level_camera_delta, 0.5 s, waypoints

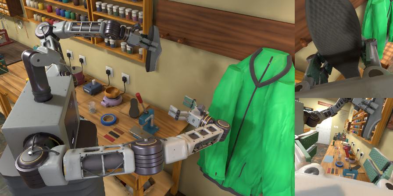R 154 671 917, -75 -11 65, 65 9 76, 112. L 35 497 1235, 89 41 23, 25 1 -97, 65. Camera 2002, 1 57 82, 100 -2 0

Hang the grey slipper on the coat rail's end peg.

R500500501500500500500 L506458592505434488498
